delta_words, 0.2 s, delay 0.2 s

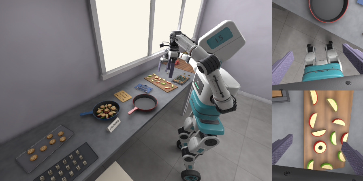R 352 721 1506, -15 96 -22, -84 -24 -49, 128. L 257 423 862, 0 100 0, 13 0 99, 128. Base. Camera 1718, 0 57 82, 100 0 0

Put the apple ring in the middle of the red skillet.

R left 45 down 18 away 6 tipaway 7 ccw 2 tipright 5 L right 0 B500500500
